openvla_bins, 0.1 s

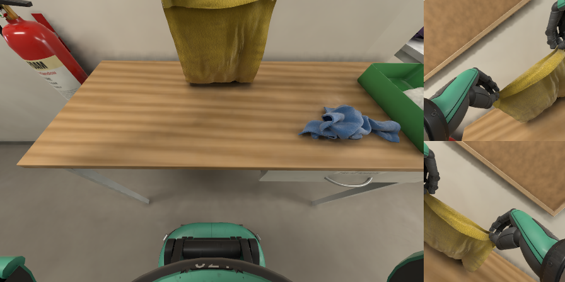R 115 -332 300, -15 10 98, -13 -99 8, 0, tips 18 45 122, 22 60 126, 4 58 126, -13 52 122, -27 55 109. L -89 -326 304, 15 11 98, -12 99 -10, 0, tips 15 -45 122, 21 -59 126, 3 -57 125, -12 -50 122, -28 -52 109. Base. Head 0 43. Camera 1180, 0 -54 -84

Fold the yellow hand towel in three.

128 141 130 122 129 128 0 128 128 128 128 128 128 128 128 128 128 128 128 128 128 128 128 141 130 123 127 128 0 128 128 128 128 128 128 128 128 128 128 128 128 128 128 128 128 128 128 128 128
